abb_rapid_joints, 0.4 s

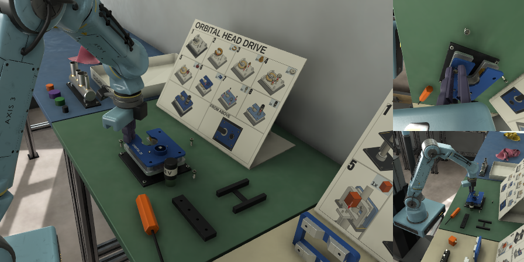R joints -27 20 17 113 -24 57 81, 390 282 67, 1 -1 -100, 73 68 0, 9. Torso joints 424. Base. Camera 221 -458 542, 36 77 -52, 92 -40 5
MoveAbsJ [-27.3,19.7,17.1,112.9,-23.8,57.1,81.0], vmax, fine, tool0;
g_MoveTo 8.8;
Set_torso [424.1];
Set_base [0.0,0.0,0.0];

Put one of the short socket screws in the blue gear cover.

MoveAbsJ [-35.5,18.9,6.3,113.3,-18.4,56.1,123.6], vmax, fine, tool0;
g_MoveTo 1.0;
